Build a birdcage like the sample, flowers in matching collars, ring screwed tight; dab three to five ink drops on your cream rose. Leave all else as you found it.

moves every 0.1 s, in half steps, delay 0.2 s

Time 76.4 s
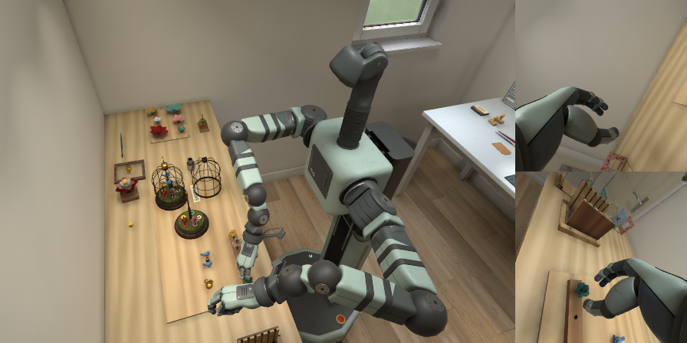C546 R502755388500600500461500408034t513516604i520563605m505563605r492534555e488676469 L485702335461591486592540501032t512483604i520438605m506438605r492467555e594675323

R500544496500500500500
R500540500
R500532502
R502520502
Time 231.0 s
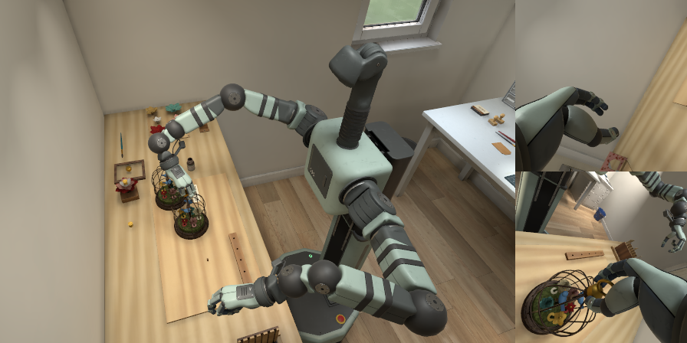C546 R445726447500600500571500429021t513524603i519558604m505558604r492534554e486658497 L485702335461591486592540501032t512483604i520438605m506438605r492467555e594675323

Rt502520495i499491498m500491497r500500498
Rt503529489i498487496m500487495
Rt503525490r500500497
R504498502t503525490i499487496m499488496
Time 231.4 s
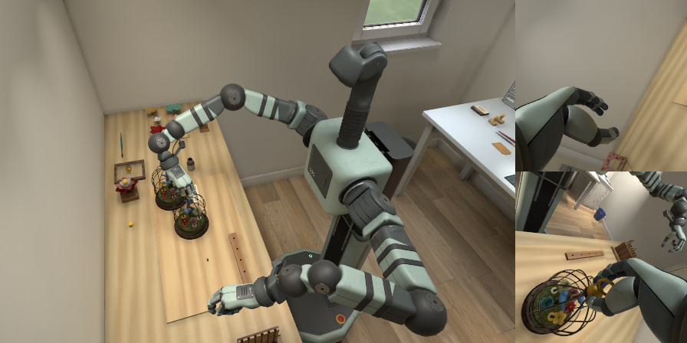C546 R445726447500600500571500429019t513525604i520556605m505556604r492534555e486658497 L485702335461591486592540501032t512483604i520438605m506438605r492467555e594675323

Rr500500498
R504502500r500500498
R504508500500502500500t503526489i498488496m500490496r500500498
R504508502500516500500
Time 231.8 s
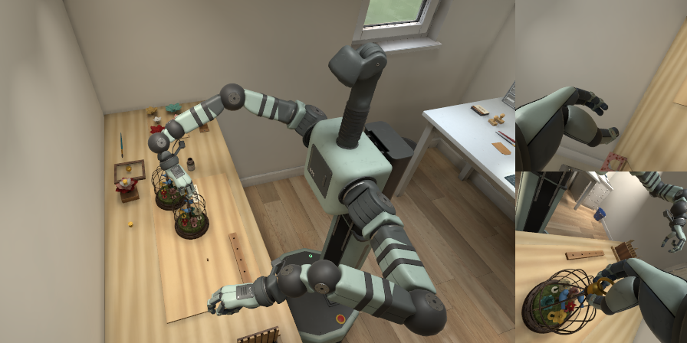C546 R445726448500600500571500429016t513526604i520555604m504554604r492534551e486658497 L485702335461591486592540501032t512483604i520438605m506438605r492467555e594675323

R504508502500532500500r500500498
R504508502500540500500
R502506502500542500500
R502506500500542498500t507526489i498490497r500501499e511482528
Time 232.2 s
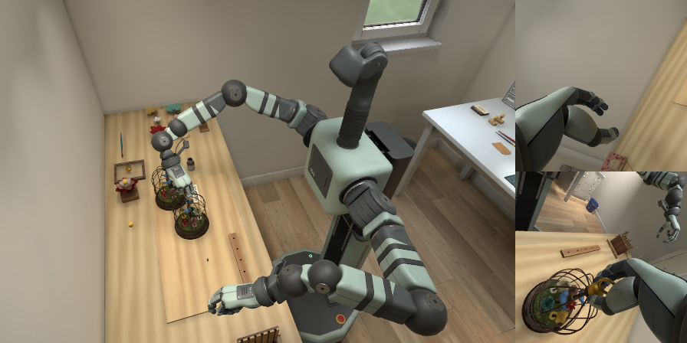C546 R445726448499600500559500420016t510526604i520554604m504554604r492534549e487656499 L486702335461591486592540501032t512483604i520438605m506438605r492467555e594675323

R502506500500540498500
R500506500500526500500
Rt511526489m500487495r500501499
hold
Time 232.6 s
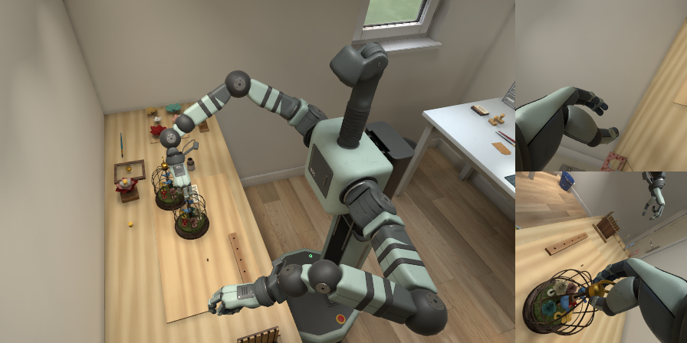C546 R445726448500600500535500406016t507526603i520553604m505556604r492535548e490650505 L486702335461591485592540501032t512483604i520438605m506438605r492467555e594675323

R498506502
hold
hold
R498502504
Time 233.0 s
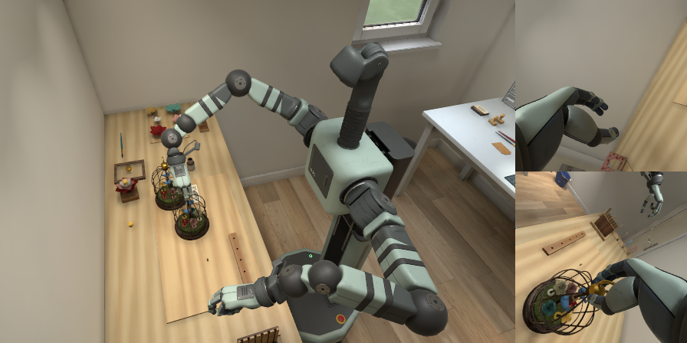C546 R446726447500600500534500406015t512527603i520553604m505556604r492536547e490650505 L486702335461591486592540501032t512483604i520438605m506438605r492467555e593675323

R498498504t505519493i499493498m499490496
Rt501507498i500497499m500496499
Rt499500500i500500499m501500500
Rt499499500i500501500m501500500
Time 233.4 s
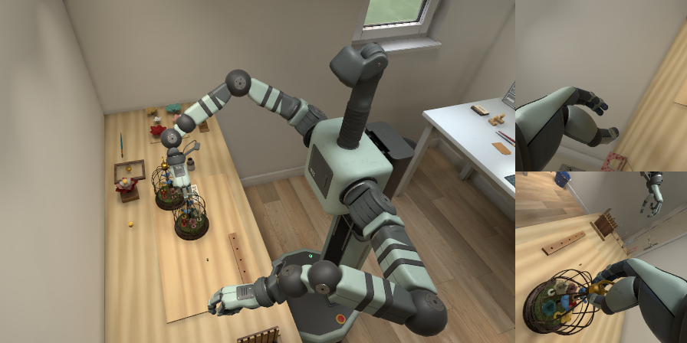C546 R445726447500600500533500406016t513527604i520554604m505556604r492536547e490649505 L485702335461591486592540501032t512483604i520438605m506438605r492467555e594675323

Rt500499500m500501500
Ri499501500
Rt500497500i499502500m500502500
Rt500492500i499507500m500507500r500499502
Rt500491501i500510501m500509500r500499504
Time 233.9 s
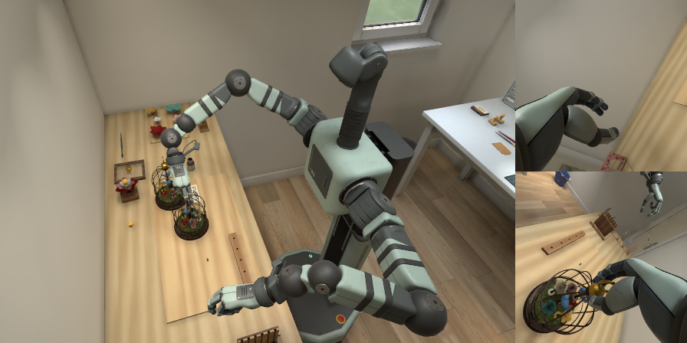C546 R445726447500600500533500406020t512525604i520556604m505559605r492536547e490649505 L485702335461591486592540501032t512483604i520438605m506438605r492467555e594675323

Rm500505500r500498505
Rt501496500i501502500m500501500r500499505
Rm500498500r500500504
Ri500498500r500500503
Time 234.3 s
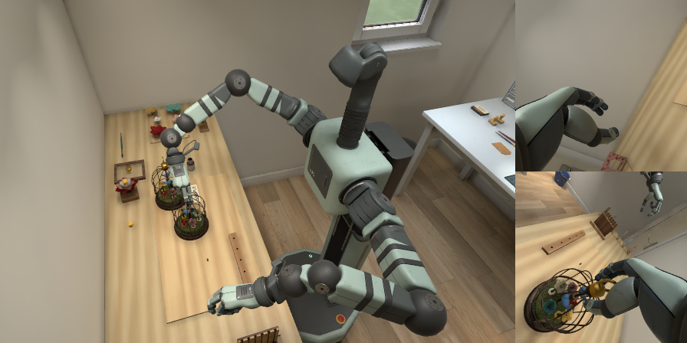C546 R445726447500600500533500405037t512517605i520565605m505567605r492534551e490649505 L485702335461591486592540501032t512483604i520438605m506438605r492467555e594675323

hold
hold
R502488502
R504474502
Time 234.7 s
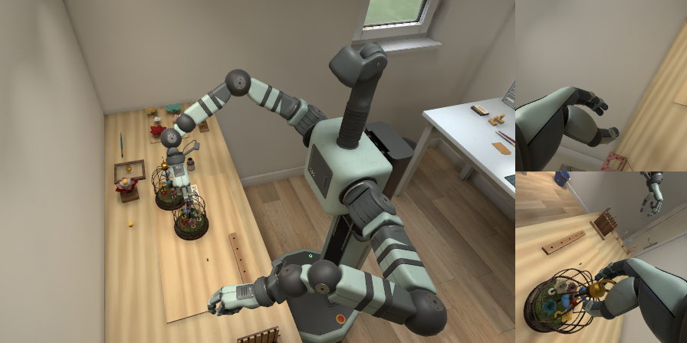C546 R445726447500600500533500406037t513515604i520564605m505565605r492534555e490649505 L485702335461591486592540501032t512483604i520438605m506438605r492467555e594675323

R505456505
R511442505
R525436507
R545444512
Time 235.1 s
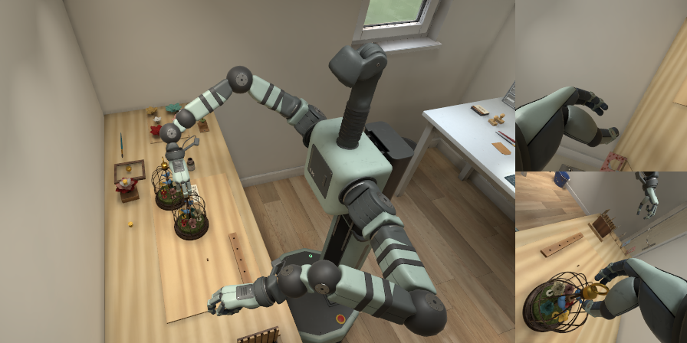C546 R445719448500600500533500405037t513515604i520564605m505565605r492534555e492647506 L485702335461591486592540501032t512483604i520438605m506438605r492467555e594675323

R570468519
R592496523
R600516524
R600530522498502498500e535478541
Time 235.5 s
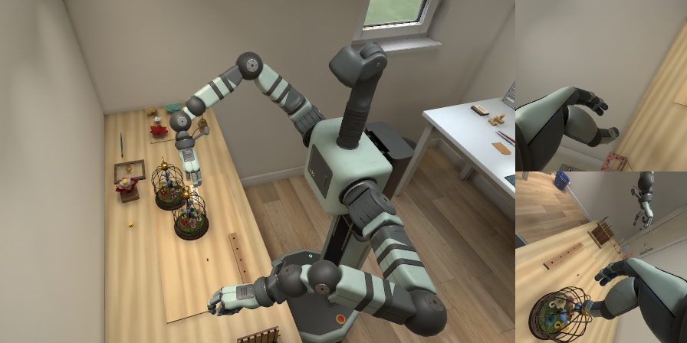C546 R457710450499600500533500406037t513515604i520564605m505565605r492534555e500637511 L485702335461591486592540501032t512483604i520438605m506438605r492467555e594675323

R592544521496504498500
R586556521496504498500
R582566518494504497500
R581570516494504497500
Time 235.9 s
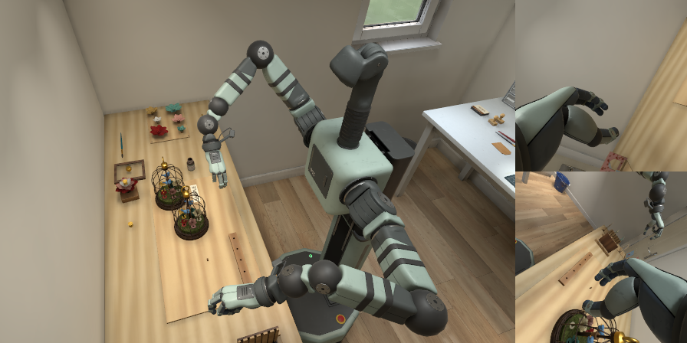C546 R478718455500600499531499405037t513515604i520564605m505565605r492534555e508631520 L485702335461591486592540501032t512483604i520438605m506438605r492467555e594675323

R577568516496506500500
R570562517496506500500
R555548513496504500500
R535530508
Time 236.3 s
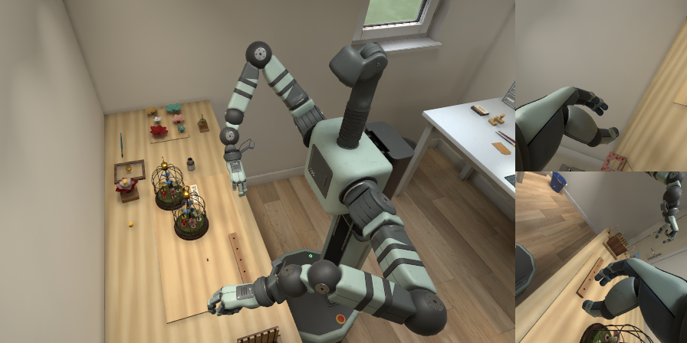C546 R494733458501600495527495404037t513515604i520564605m505565605r492534555e507633524 L485702335461591486592540501032t512483604i520438605m506438605r492467555e594675323

R518514504
R506504503
hold
hold
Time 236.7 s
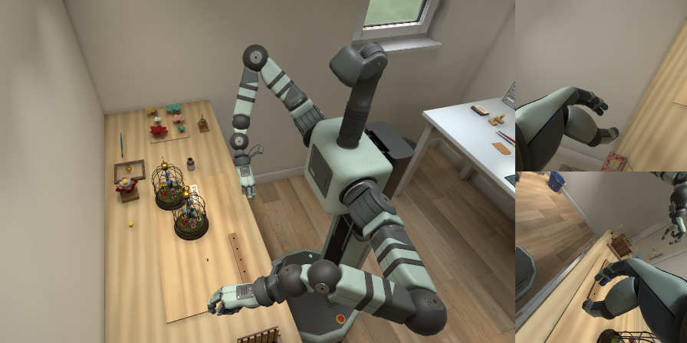C546 R501739459501600494526493404037t513515604i520564605m505565605r492534555e505637525 L485702335461591486592540501032t512483604i520438605m506438605r492467555e594675323

hold
hold
hold
R500498502
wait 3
Lt500501500i500499500m500501500
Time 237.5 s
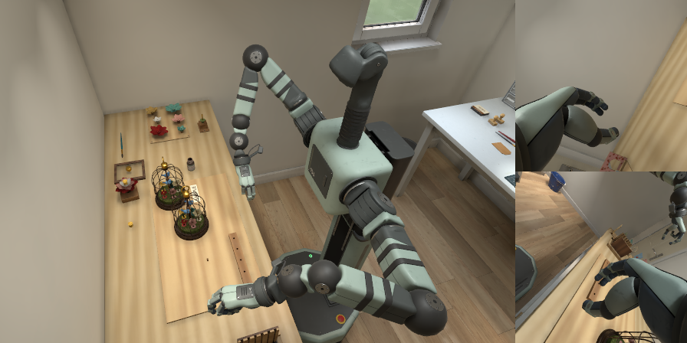C546 R500739459501600494526494404037t513515604i520564605m505565605r492534555e505637525 L485702335461591486592540501032t512483604i520438605m506438605r492467555e594675323

Lt500506501i499492501m499508495
Lt500516501i496482501m499518483
R502500500 Lt500523500i494479500m499523467
Lt500521498i495482497m500515464
Lm500506479
Li498495498m501501491
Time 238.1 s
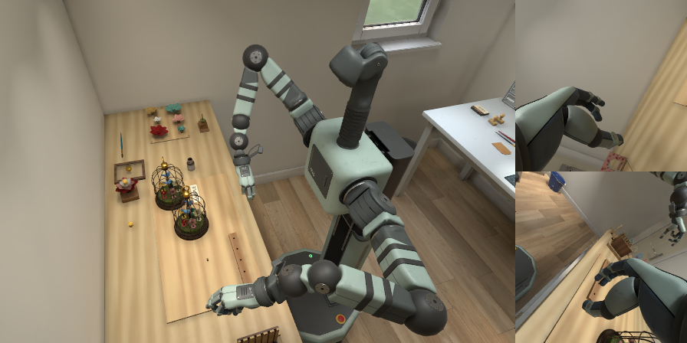C546 R500739459501600494526494404037t513515604i520564605m505565605r492534555e505637525 L485702335461591486592540501046t512498606i516421607m504458587r492467555e594675323

Lm501500497
hold
Li500502501
L508498497500496500500t501497501i500510499m500500499
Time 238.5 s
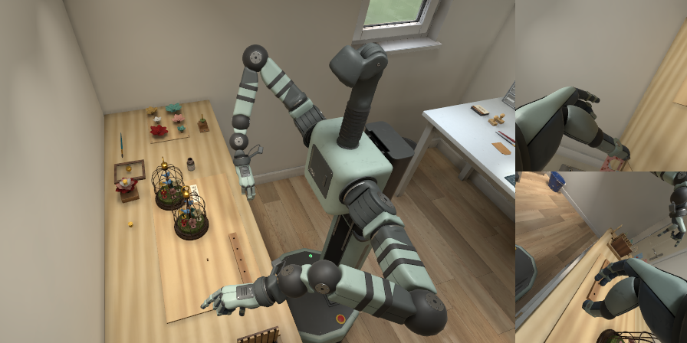C546 R500739459501600494526494404037t513515604i520564605m505565605r492534555e504637525 L485702335461591486592540501061t512510603i513411603m505463563r492467555e594675323

L516498488502490502500t500493501i500513495
L532498472502480502500t500491499i500513490
L552498456502468502500t500490494i500510489
L563498443503460504500t500490489i500509493
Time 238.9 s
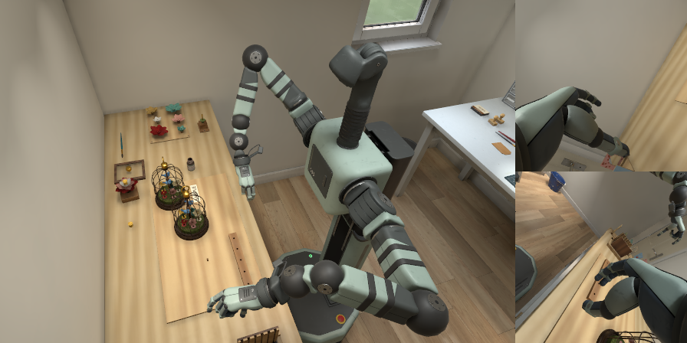C546 R500739459501600494526494404037t513515604i520564605m505565605r492534555e504637525 L487702333461591484591541506049t513505604i513424601m505463562r492467555e595676323

L570498436503456504500t500490488i500503496
L573498434504454502500t500490492i500502499
L571498434504454502500t500495499i501504499m500500499
L569498434504454502500t500501499i500501500m499500500
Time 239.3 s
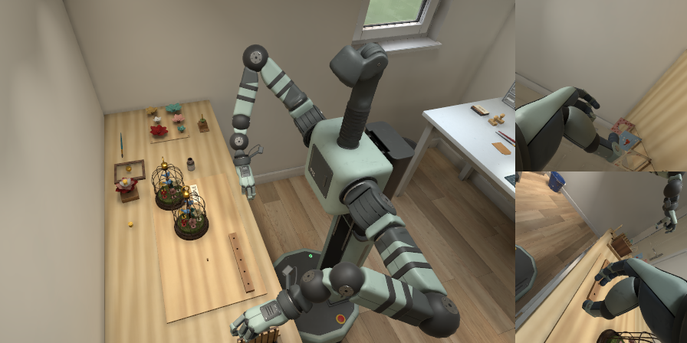C546 R501739459501600494526494404037t513515604i520564605m505565605r492534555e504637525 L501702319464590475584543534031t513492593i513433592m505463562r492467555e603681324

L571498434502454502500t500499499m500500501
L563498443502460502500t500496499i500505499m500500499r500500499
L550498454502468502500t500500499i500499500m501500500r500499500
L543498461502472502500t500499499i500499500
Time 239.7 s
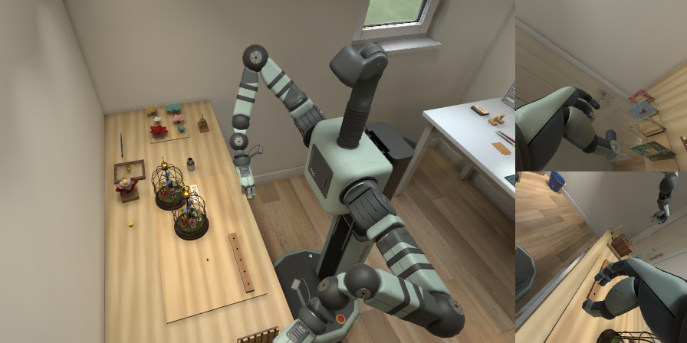C546 R500739459501600494526494404037t513515604i520564605m505565605r492534555e504637525 L517702304472590467567543561027t513489591i513435591m505463562r492467555e609685326

L539496464502474502500m500500501r500500501e506486501
L534496472500478502500e508476501
Re500502498 L527498477500482500500e510474503
L523498481500486500500e503478504
